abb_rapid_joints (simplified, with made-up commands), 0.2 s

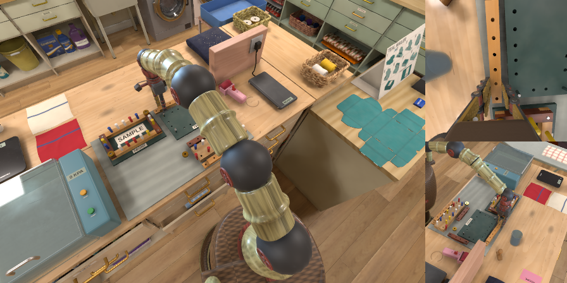R joints -20 53 13 52 0 61 90, 771 278 38, 0 0 -100, -94 -35 0, 25. Torso joints 243. Camera 47 181 838, 49 -12 -86, -22 -97 0
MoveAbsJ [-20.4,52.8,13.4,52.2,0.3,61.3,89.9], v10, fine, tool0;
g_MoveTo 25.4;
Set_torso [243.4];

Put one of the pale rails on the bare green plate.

MoveAbsJ [-20.4,51.0,12.9,52.8,0.3,62.9,89.9], v150, fine, tool0;
g_MoveTo 15.7;
